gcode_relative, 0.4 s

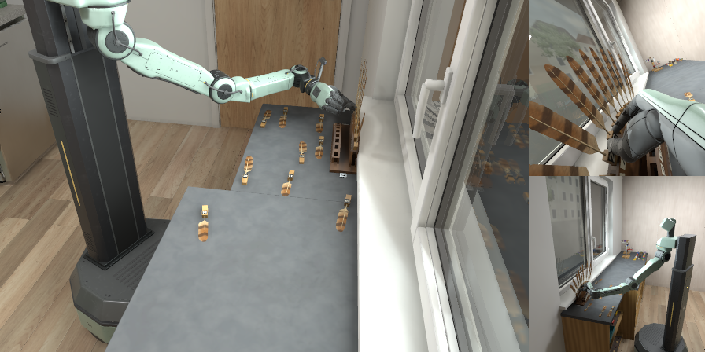R 625 572 892, 88 29 -38, 38 -90 21, 3, tips 20 40 148, 22 69 150, 8 54 76, -13 52 67. Base. Camera 1212 -869 1643, -46 68 -57, 83 56 1

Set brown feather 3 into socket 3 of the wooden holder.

G91 G1 X1.2 Y-0.8 Z-4.4 A-0.6 B0.2 C-0.5 S0.6
M100 (thumb) -1.8 -1.5 0.8
